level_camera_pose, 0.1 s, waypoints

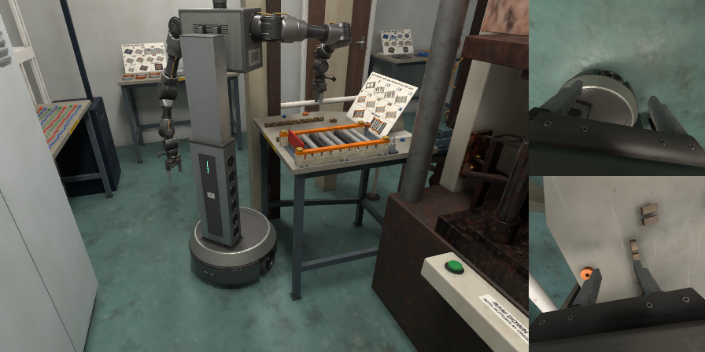R 317 578 1989, 0 100 0, 24 0 -97, 54. L -583 987 1846, 0 100 0, 28 0 96, 110. Base. Camera 1549, -1 48 88, 100 2 0
R579645747500600500524500403054 L354747712500600500528500596110 B500500500

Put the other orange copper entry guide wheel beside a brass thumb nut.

R564647766500600500526500403054 L354747711
